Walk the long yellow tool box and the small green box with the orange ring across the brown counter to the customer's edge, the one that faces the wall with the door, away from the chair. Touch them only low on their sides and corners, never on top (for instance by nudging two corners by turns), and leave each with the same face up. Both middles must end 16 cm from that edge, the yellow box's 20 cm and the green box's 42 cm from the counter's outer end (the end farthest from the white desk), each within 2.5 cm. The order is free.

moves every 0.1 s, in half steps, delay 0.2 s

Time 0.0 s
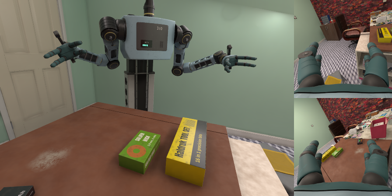C519 R420506400543507410416541463112t519434631i519566631m481566631r481434631e437519511 L625516444505514401403524498112t519566631i519434631m481434631r481566631e563533541

hold
R500504500 L500504500
R500518500e500518500 L500516500e500518500
R500536498e500536500 L500534498e500536500
R500554498e500552500 L500554498e498552500
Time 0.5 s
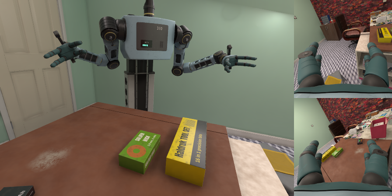C519 R420506400543507410416541463112t519434631i519566631m481566631r481434631e437519511 L625516444505514401403524498112t519566631i519434631m481434631r481566631e563533541

R500568498e504560499 L500568498e494558497
R500566500e504560499 L500568500e494558499
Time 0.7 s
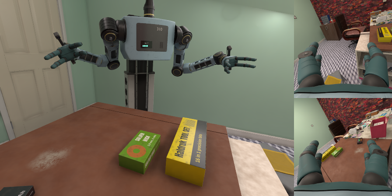C519 R420508400543507410416541463112t519434631i519566631m481566631r481434631e437521511 L625518445505514401403524498112t519566631i519434631m481434631r481566631e563534541

R500564500e502560498 L500564500e496558499
R500558500e500558500 L500558500e500558500
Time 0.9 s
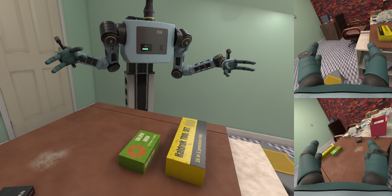C519 R420511400543507410416541463112t519434631i519566631m481566631r481434631e438525511 L625521444505514401403524498112t519566631i519434631m481434631r481566631e563539541

R498558500e498558500 L500558500e500558500
R498554500e498556502 L498554500e502558500
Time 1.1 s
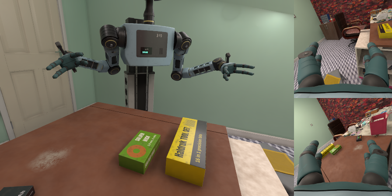C519 R420518400543507410416541463112t519434631i519566631m481566631r481434631e438530511 L625528444505513401403524498112t519566631i519434631m481434631r481566631e562543541

R500544498e492554501 L498544498e506556503
R500528498
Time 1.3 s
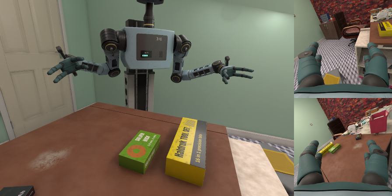C519 R420522400543507410416541463112t519434631i519566631m481566631r481434631e438534511 L625532445505514401403524498112t519566631i519434631m481434631r481566631e562548541

hold
L500504500
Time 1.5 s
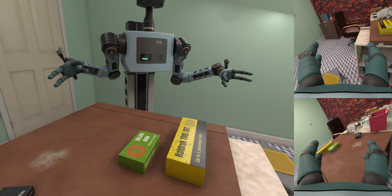C519 R420526400543507410416541463112t519434631i519566631m481566631r481434631e438539511 L624536444505514401403524498112t519566631i519434631m481434631r481566631e562552541

hold
hold
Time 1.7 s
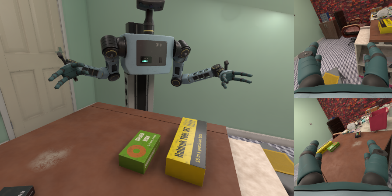C519 R420528400543507410416540463112t519434631i519566631m481566631r481434631e437541511 L624538444505514401403524498112t519566631i519434631m481434631r481566631e563555541

R511504493500498498500t500512500i500488500m500488500r500512500
R528506483498494498500
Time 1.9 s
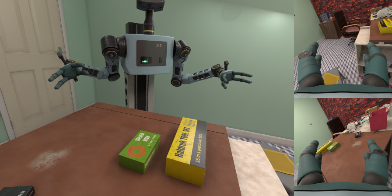C519 R420528400543507410416540463112t519434631i519566631m481566631r481434631e437541511 L625538444505514401403524498112t519566631i519434631m481434631r481566631e563555541

R557512467499486496500t500511499i500489499m500489499r500511499
R581516452497476494500t500504500i500497500m500497500r500503500
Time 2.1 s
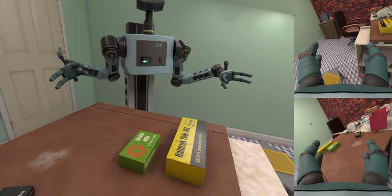C519 R420528399543507410417541463103t519441632i519560632m481560632r481440632e437541511 L624538445505514401403524498112t519566631i519434631m481434631r481566631e563555541

R602520442497466496500t500507501i500489501m500489501r500511501
R613522436496460498500t500504500i500496500m500496500r500504500
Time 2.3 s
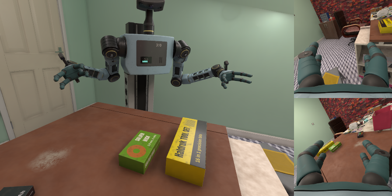C519 R423529398545506411418541461092t519446631i519554631m481554631r481446631e437542510 L625538445505514401403524498112t519566631i519434631m481434631r481566631e563555541

R615522436496456503500t500507500i500490501m500490501r500510501
R611520437495454509500t500517500i500476499m500476499r500524499
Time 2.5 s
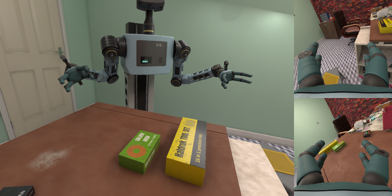C519 R433530392554504416423542452083t519450632i519550632m481550632r481450632e434544507 L625538445505514401403524498112t519566631i519434631m481434631r481566631e563555541

R602518442494454517500t500499499i500501499m500501499r500499499
R596518446493454523500
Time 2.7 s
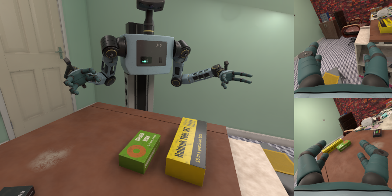C519 R442532387564503423429541443075t519454632i519545632m481545632r481455632e430548502 L625538444505514401403524498112t519566631i519434631m481434631r481566631e563555541

R587516449493458527500t500490499r500487499
R583514452490460531500t500496500
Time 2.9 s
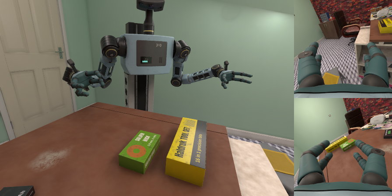C519 R450533383573504431435537434065t519458631i519539632m481539632r481461632e424550495 L625538444505514401403524498112t519566631i519434631m481434631r481566631e563555541

R578514455488464535500i500503500m500503500
R574512459487468539500
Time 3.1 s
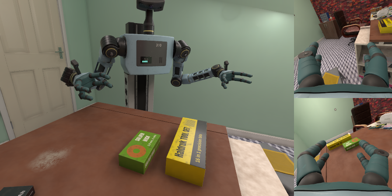C519 R457535379580508440441531426079t519452631i519547631m481547631r481453631e418552487 L624538444505514401403524498112t519566631i519434631m481434631r481566631e563555541

R572510461485470540500
R569510462485474540500
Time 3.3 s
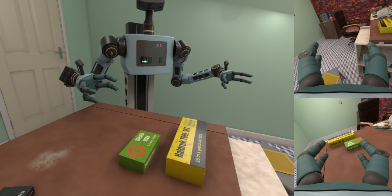C519 R462535377583512446445526421081t519451631i519548631m481548631r481452631e413552479 L624538444505514401403524498112t519566631i519434631m481434631r481566631e563555541

R567510462483476542500
R565510464482480544500
